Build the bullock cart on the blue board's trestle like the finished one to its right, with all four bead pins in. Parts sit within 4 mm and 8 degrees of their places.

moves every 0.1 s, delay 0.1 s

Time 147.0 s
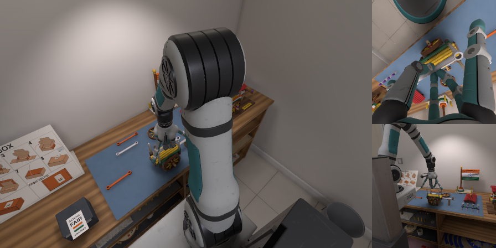C548 R479671372500600501435500576009t500489647i600467640m507510646r493511646l400467640e507534307

hold
hold
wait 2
R501501499499501500500
R501502499
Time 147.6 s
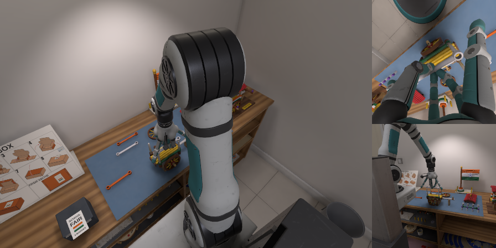C548 R479671372500600500435500576009t500489647i600467640m507510646r492510646l400467640e507534307

R501503499500501501500
R501504499
R501504499
R500505500
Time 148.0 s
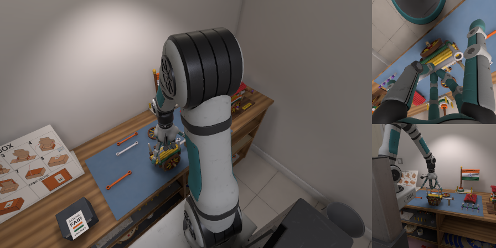C548 R479673372500600500436500577009t500489647i600467640m507510646r492510646l400467640e506535309

R500507500
R501510500
R501514499
R501518499
